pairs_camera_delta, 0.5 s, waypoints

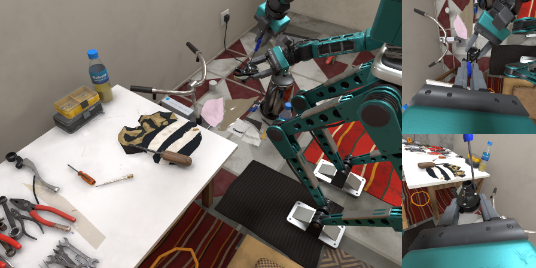R 192 -236 1157, -94 35 0, -33 -89 33, 48. L 200 -310 1031, -14 40 91, 63 74 -23, 13. Camera 771, -1 -69 -72

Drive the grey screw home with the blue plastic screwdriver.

R: position x=+0 y=+0 z=+0 rotation rx=+0.0 ry=+0.0 rz=-0.1 grip=-10 | L: position x=-5 y=-1 z=+0 rotation rx=+8.7 ry=-23.0 rz=-52.5 grip=-9
